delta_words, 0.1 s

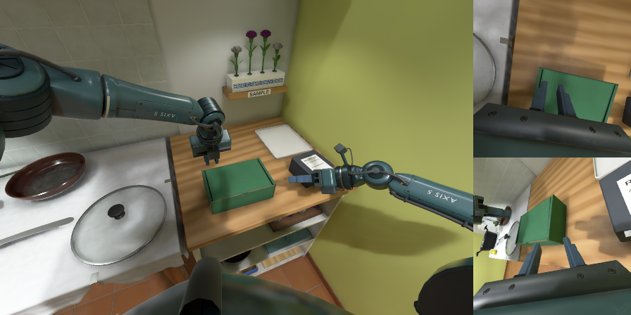R 192 438 385, -75 53 40, 66 57 49, 44. L -82 403 438, -8 96 27, 95 -1 31, 20. Base. Head -8 42. Camera 549, 0 66 75, 100 0 0

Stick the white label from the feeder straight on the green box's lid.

R right 18 down 1 away 1 tipnear 3 cw 7 tipleft 5 L right 0 B500500500
